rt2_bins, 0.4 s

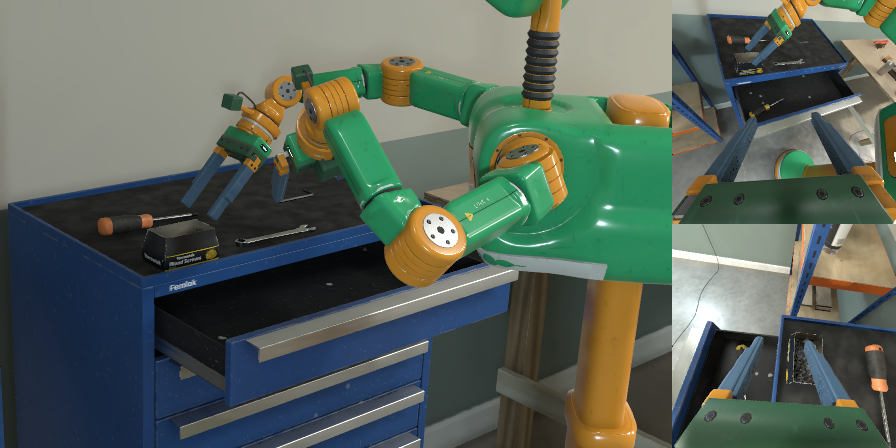R 542 -154 1068, 49 48 -73, 72 -69 3, 60. L 357 83 1187, 15 -75 -64, -86 -42 28, 80. Camera 254 1531 1613, 4 -95 -32, -100 -6 5

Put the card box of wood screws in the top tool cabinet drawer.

0 154 108 113 124 127 116 0 128 128 128 128 128 128 0
